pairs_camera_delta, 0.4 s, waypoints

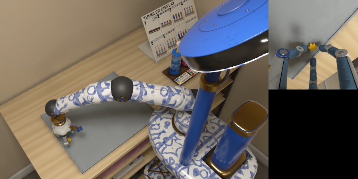R -332 234 1311, 1 62 78, -69 57 -44, 36, tips 0 -27 146, 23 13 147, -23 13 146. Base. Camera 2084, -2 -62 -79

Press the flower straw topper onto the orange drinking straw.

position x=+1 y=+18 z=+26 rotation rx=+0.0 ry=-2.1 rz=-3.0 grip=+1 index index_x=-1 index_y=+0 index_z=-1 middle middle_x=+0 middle_y=+0 middle_z=+0
